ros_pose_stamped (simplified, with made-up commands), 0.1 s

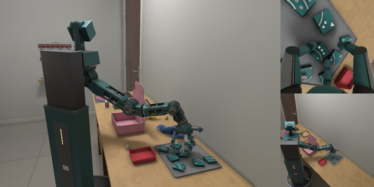R 40 -652 841, -42 -16 -89, -73 64 23, 65, tips 0 -41 152, 35 20 152, -35 20 152. Base. Camera -824 -759 1420, 88 38 -29, 40 -92 2
pose: {position: {x: 0.0404, y: -0.6523, z: 0.8411}, orientation: {x: 0.421, y: -0.877, z: -0.021, w: 0.231}}
gripper: {position: 0.0650}
thumb: {thumb_x: 0.0000, thumb_y: -0.0408, thumb_z: 0.1521}
index: {index_x: 0.0354, index_y: 0.0204, index_z: 0.1524}
middle: {middle_x: -0.0353, middle_y: 0.0204, middle_z: 0.1525}
base: {forward: 0.0000, left: 0.0000, turn_left: 0.000}

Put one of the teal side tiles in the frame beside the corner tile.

pose: {position: {x: 0.0405, y: -0.6535, z: 0.8299}, orientation: {x: 0.422, y: -0.876, z: -0.020, w: 0.232}}
gripper: {position: 0.0648}
thumb: {thumb_x: 0.0000, thumb_y: -0.0410, thumb_z: 0.1521}
index: {index_x: 0.0354, index_y: 0.0209, index_z: 0.1524}
middle: {middle_x: -0.0353, middle_y: 0.0203, middle_z: 0.1525}
base: {forward: 0.0003, left: 0.0000, turn_left: 0.000}
